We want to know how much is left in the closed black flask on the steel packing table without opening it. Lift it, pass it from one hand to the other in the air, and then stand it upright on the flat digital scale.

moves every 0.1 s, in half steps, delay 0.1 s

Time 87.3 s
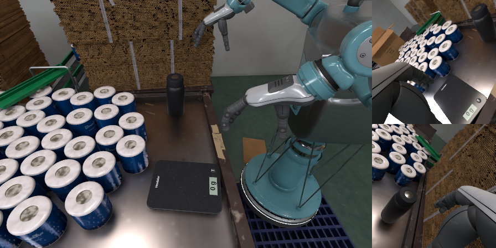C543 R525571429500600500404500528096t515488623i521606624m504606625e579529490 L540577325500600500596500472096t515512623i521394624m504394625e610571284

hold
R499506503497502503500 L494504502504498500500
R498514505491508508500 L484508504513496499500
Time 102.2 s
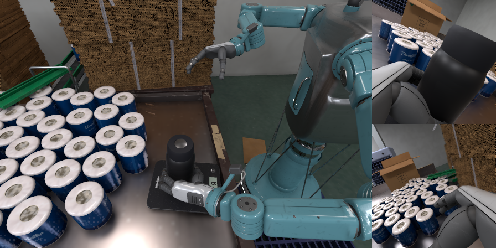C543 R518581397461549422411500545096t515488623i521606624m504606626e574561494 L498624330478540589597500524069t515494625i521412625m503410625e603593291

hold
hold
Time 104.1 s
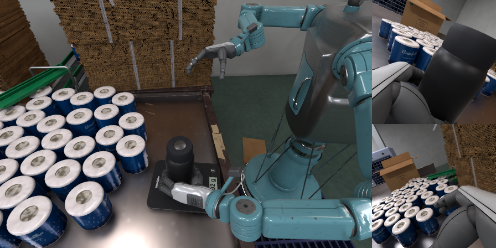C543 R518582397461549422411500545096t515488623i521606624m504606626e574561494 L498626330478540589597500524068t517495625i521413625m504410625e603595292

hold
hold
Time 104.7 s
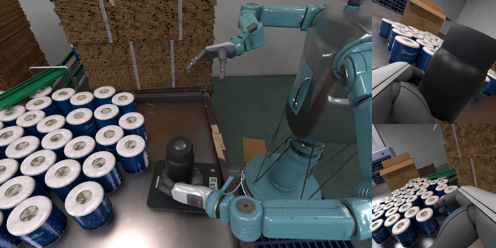C543 R518581397461549422411500545096t515488623i521606624m504606626e574561494 L498626330478540589597500524068t517495625i521413625m504410625e603595292

hold
hold
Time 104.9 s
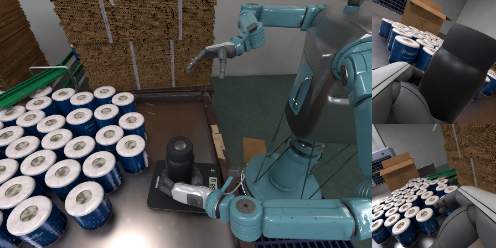C543 R518581397461549422411500545096t515488623i521606624m504606626e574561494 L498626330478540589597500524069t517495625i521413625m504410625e603595292

hold
hold
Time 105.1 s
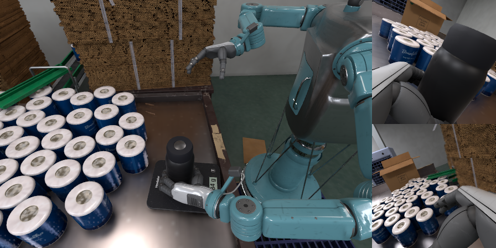C543 R518581397461549422411500545096t515488623i521606624m504606626e574561494 L498626330478540589597500524069t517495625i521413625m504410625e603594292

hold
hold
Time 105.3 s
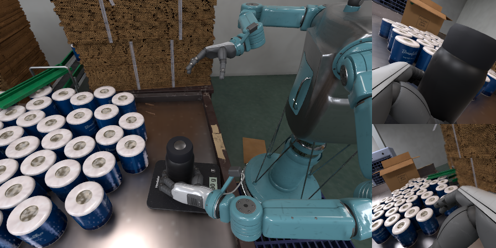C543 R518581397461549422411500545096t515488623i521606624m504606626e574561494 L498626330478540589597500524069t517495625i521413625m504410625e603594292

hold
hold
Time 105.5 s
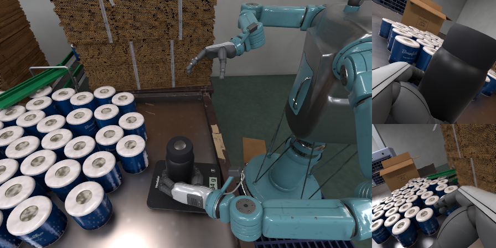C543 R518581397461549422411500545096t515488623i521606624m504606626e574561494 L498626330478540589597500524069t517495625i521413625m504410625e603594292

hold
hold
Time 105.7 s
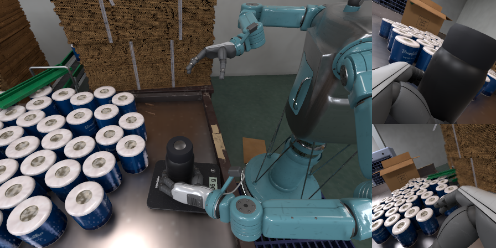C543 R518581397461549422411500545096t515488623i521606624m504606626e574561494 L498626330478540589597500524069t517495625i521413625m504410625e603594292

hold
Lt499455490
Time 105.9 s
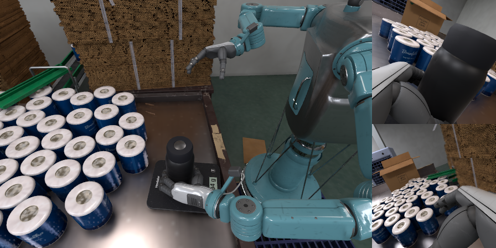C543 R518581397461549422411500545096t515488623i521606624m504606626e574561494 L498626330478540589597500524069t517495625i521413625m504410625e603594292

hold
hold
